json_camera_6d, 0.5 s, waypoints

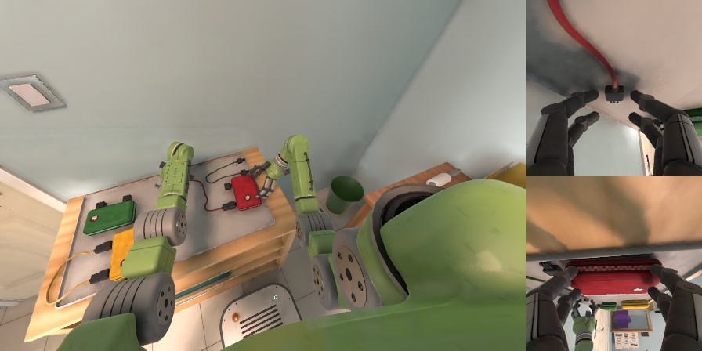R -28 43 784, -61 62 49, 30 75 -59, 104, tips 18 -60 147, 18 60 147, -18 59 146, -18 -59 146. L -457 27 825, -60 43 68, -14 78 -61, 44, tips 19 30 146, 18 -30 147, -18 -30 146, -18 31 146. Base. Head -22 52. Camera 699, 0 -62 -79
{"right": {"position": [-0.028, 0.043, 0.784], "rotation": [0.732, 0.215, 0.647, 0.299, 0.752, -0.588], "gripper": 0.104, "thumb": [0.018, -0.060, 0.147], "index": [0.018, 0.060, 0.147], "middle": [-0.018, 0.059, 0.146], "ring": [-0.018, -0.059, 0.146]}, "left": {"position": [-0.457, 0.027, 0.825], "rotation": [0.787, 0.464, 0.407, -0.139, 0.776, -0.615], "gripper": 0.044, "thumb": [0.019, 0.030, 0.146], "index": [0.018, -0.030, 0.147], "middle": [-0.018, -0.030, 0.146], "ring": [-0.018, 0.031, 0.146]}, "base": [0.000, 0.000, 0.000], "head": [-0.378, 0.905]}

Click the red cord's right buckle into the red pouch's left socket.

{"right": {"position": [-0.028, 0.043, 0.784], "rotation": [0.731, 0.215, 0.647, 0.299, 0.752, -0.588], "gripper": 0.104, "thumb": [0.018, -0.060, 0.147], "index": [0.018, 0.060, 0.147], "middle": [-0.018, 0.060, 0.146], "ring": [-0.018, -0.060, 0.146]}, "left": {"position": [-0.457, 0.029, 0.829], "rotation": [0.787, 0.463, 0.407, -0.140, 0.777, -0.613], "gripper": 0.038, "thumb": [0.019, 0.025, 0.146], "index": [0.018, -0.024, 0.146], "middle": [-0.018, -0.025, 0.146], "ring": [-0.018, 0.026, 0.146]}, "base": [0.000, 0.000, 0.000], "head": [-0.361, 0.897]}
